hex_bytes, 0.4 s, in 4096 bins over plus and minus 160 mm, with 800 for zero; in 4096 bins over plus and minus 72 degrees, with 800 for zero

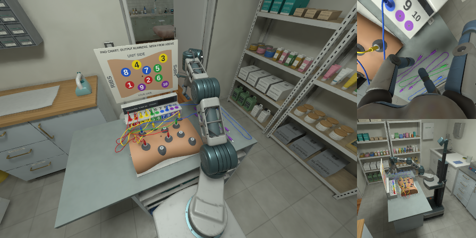R 85 514 718, 0 100 0, 92 0 39, 20, tips 0 -20 158, 124 0 138, 0 19 157, -132 0 130. Base. Camera 1568, 0 71 70, 100 0 0

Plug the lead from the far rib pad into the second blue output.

7EB7FF764800800800E08800800800800800800800800800842800848801800804
